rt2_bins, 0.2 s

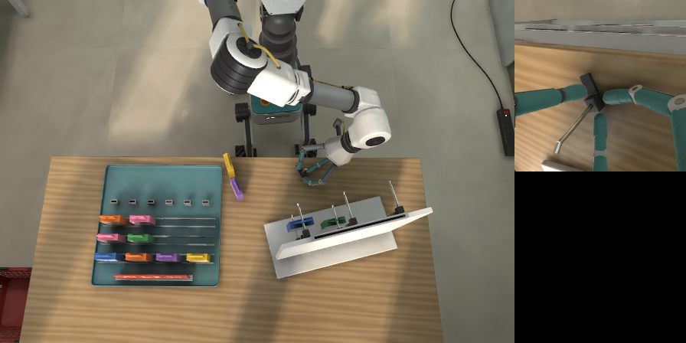R 557 17 12, 7 -47 -88, 59 73 -34, 24, tips 0 -23 199, 9 5 197, -18 11 199. Base. Camera 890 -165 1139, -30 3 -95, 10 100 0

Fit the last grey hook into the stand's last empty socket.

0 128 128 128 128 128 128 204 128 129 128 132 130 128 128 128 128 128 128 128
